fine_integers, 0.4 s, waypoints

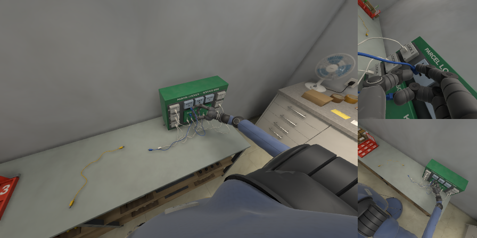R 738 -438 272, 69 72 10, 38 -47 80, 0, tips 0 -21 167, 15 5 174, -15 -25 119. Base. Head -24 47. Camera 127 -42 926, 62 -27 -73, -40 -92 0
73789,-43818,27232,13289,15625,22520,0,0,-2107,16733,1517,481,17429,-1517,-2537,11924,0,0,0,-4121,8187

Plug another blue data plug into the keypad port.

74177,-43750,27283,13203,15451,22562,0,0,-1191,16298,1517,-764,16814,-1517,-2536,11938,10,-2,-1,-4113,8189
